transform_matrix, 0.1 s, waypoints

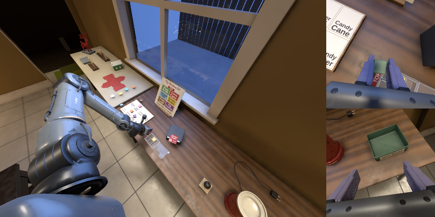R 371 -400 137, 71 -1 -71, -1 -100 0, 94. L 321 483 79, 51 25 -82, 45 -89 0, 28. Base. Head 59 51. Camera 199 66 839, 33 55 -77, 86 -51 0
right matrix: 0.709 -0.012 0.705 0.371 -0.007 -1.000 -0.010 -0.400 0.705 0.003 -0.709 0.137; gripper: 0.094
left matrix: 0.734 0.449 0.510 0.321 0.371 -0.894 0.253 0.483 0.569 0.003 -0.822 0.079; gripper: 0.028
base: 0.000 0.000 0.000
head: 1.031 0.882

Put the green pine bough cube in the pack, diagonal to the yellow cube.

right matrix: 0.712 -0.005 0.702 0.372 -0.001 -1.000 -0.006 -0.400 0.702 0.003 -0.712 0.137
left matrix: 0.793 0.262 0.550 0.297 0.217 -0.965 0.146 0.453 0.569 0.003 -0.822 0.075; gripper: 0.026
base: 0.000 0.000 -0.001
head: 1.028 0.883
